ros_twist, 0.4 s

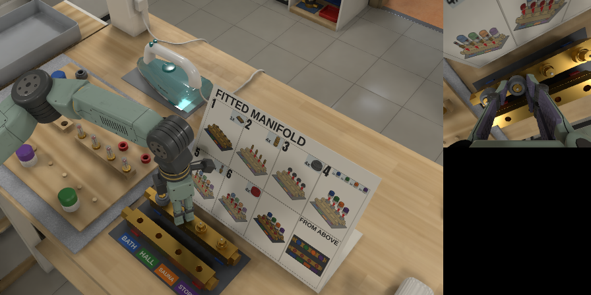R 639 -358 65, 0 0 -100, -46 -89 0, 34. Base. Camera 260 -826 981, 48 43 -76, 65 -76 -1

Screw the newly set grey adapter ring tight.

twist: {linear: {x: -0.001, y: 0.000, z: 0.000}, angular: {x: 0.00, y: 0.00, z: -1.98}}
gripper: {position: 0.024}
cmd_vel: {linear: {x: 0.000, y: 0.000}, angular: {z: 0.000}}
